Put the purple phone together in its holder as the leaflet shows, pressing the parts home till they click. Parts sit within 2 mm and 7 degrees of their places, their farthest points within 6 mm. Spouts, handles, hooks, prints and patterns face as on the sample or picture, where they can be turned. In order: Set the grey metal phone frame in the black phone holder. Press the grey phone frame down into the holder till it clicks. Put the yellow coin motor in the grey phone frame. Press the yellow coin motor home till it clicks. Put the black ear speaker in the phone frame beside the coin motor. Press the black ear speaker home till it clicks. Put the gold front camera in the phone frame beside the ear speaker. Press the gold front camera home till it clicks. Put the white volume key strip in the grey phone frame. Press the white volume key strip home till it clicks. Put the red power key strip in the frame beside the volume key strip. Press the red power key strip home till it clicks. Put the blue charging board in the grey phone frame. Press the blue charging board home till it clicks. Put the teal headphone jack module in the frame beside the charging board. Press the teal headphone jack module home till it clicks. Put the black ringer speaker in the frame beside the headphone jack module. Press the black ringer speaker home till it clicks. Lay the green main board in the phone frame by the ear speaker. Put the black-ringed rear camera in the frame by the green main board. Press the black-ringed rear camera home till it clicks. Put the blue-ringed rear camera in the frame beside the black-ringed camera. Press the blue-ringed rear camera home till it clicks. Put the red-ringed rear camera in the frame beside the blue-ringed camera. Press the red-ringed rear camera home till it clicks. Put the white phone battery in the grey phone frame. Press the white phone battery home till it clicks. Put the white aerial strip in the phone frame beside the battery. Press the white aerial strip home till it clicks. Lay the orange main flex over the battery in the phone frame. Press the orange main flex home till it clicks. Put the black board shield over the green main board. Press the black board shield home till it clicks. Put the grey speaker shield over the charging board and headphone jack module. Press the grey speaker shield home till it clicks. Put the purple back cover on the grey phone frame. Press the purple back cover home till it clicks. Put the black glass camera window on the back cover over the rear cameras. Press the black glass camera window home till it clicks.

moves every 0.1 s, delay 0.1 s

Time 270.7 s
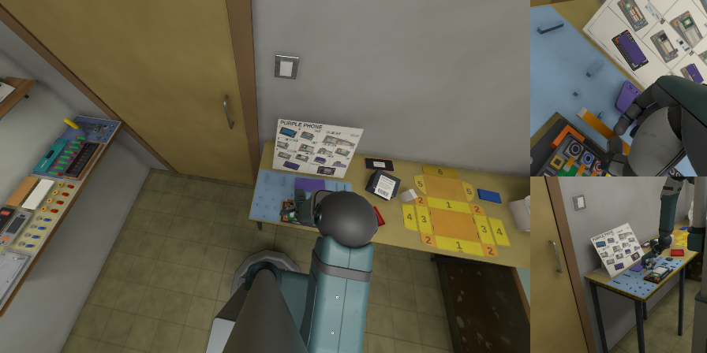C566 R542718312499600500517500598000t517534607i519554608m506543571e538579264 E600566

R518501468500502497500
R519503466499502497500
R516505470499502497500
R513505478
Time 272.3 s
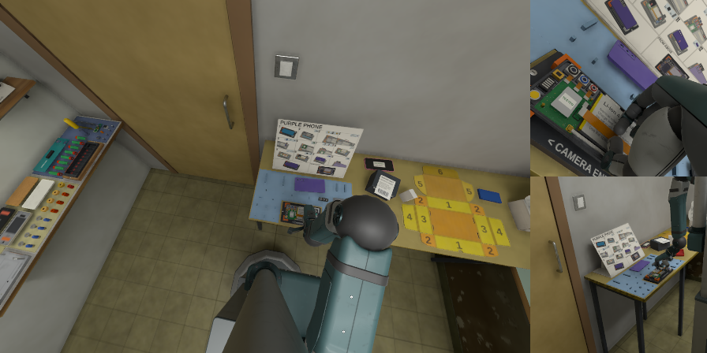C566 R552722293504600499522500598000t518534606i519555608m506543571e547581263 E600566

Rt500495501i499509500m500500502
R500500500t500497499m500500502
hold
hold
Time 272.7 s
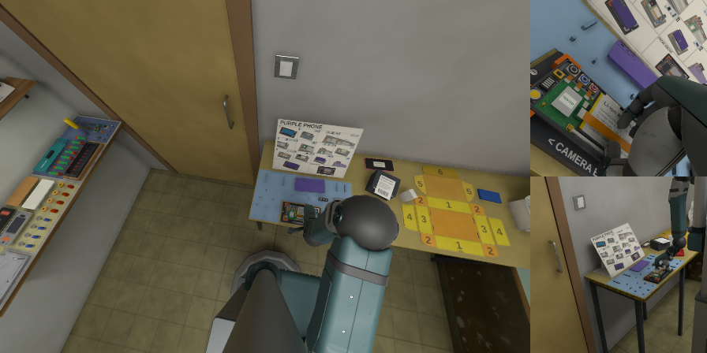C566 R552722293504600499522500598010t517529606i518565608m506543574e547581263 E600566

hold
R500498500
R500496502
R501495508502502501500
R502495516504503502500
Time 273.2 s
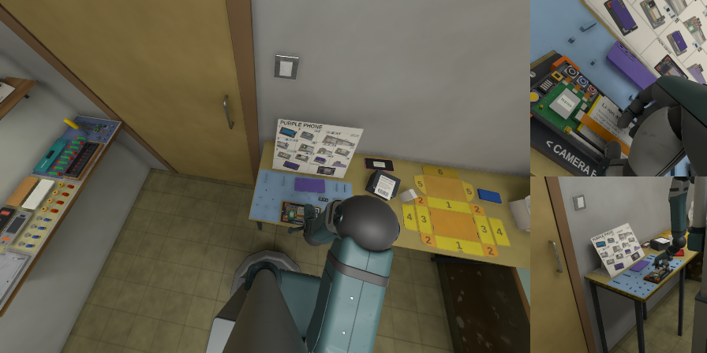C566 R552721294504600499522500598010t517529606i518565608m506543574e547580262 E600566

R503495520505504502500
R503497518505503502500
R502498511504502501500
hold
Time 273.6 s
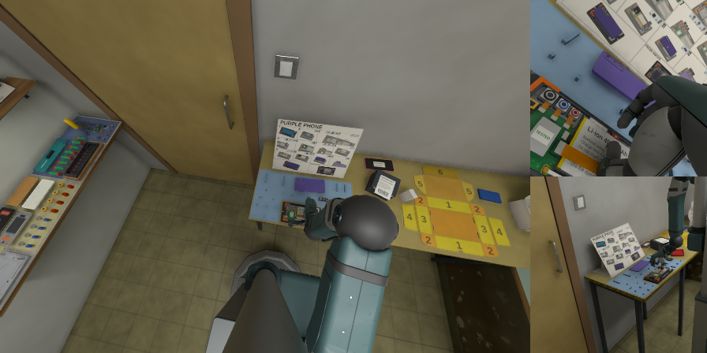C566 R554719302502600506527494596010t517529606i518565608m506543574e546581263 E600566

hold
hold
R499503493
R499506487
R499506489500500499500
